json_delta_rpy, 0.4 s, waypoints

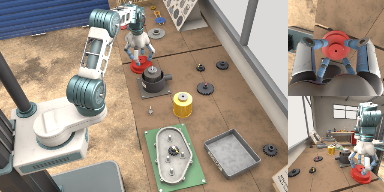R 507 404 66, 0 0 -100, 88 -48 0, 73, tips 0 -46 157, 45 0 157, 0 46 158, -45 0 158. Camera 305 -727 1024, 12 66 -74, 96 -25 -7

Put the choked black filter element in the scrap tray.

{"arm": {"position": {"x": 4.2, "y": -39.0, "z": 50.9}, "rotation": {"roll": 4.4, "pitch": -6.1, "yaw": -8.0}, "grip": 0.51, "thumb": {"thumb_x": 0.0, "thumb_y": -5.7, "thumb_z": 0.0}, "index": {"index_x": 6.7, "index_y": 0.0, "index_z": 0.0}, "middle": {"middle_x": 0.0, "middle_y": 5.5, "middle_z": 0.0}, "ring": {"ring_x": -6.6, "ring_y": 0.0, "ring_z": 0.0}}}
